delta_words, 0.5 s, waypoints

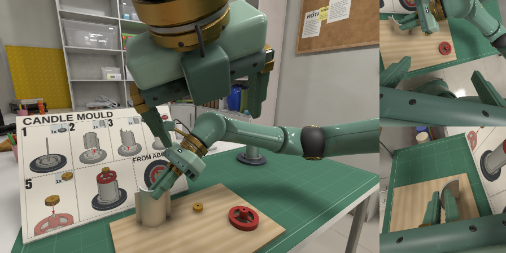R -80 249 376, -65 65 -39, -52 0 85, 9. L 26 52 233, 21 77 60, 95 -31 6, 110. Camera 1105, 0 24 97, 100 0 0

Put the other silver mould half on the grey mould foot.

R up 10 cw 1 close 9 L right 0
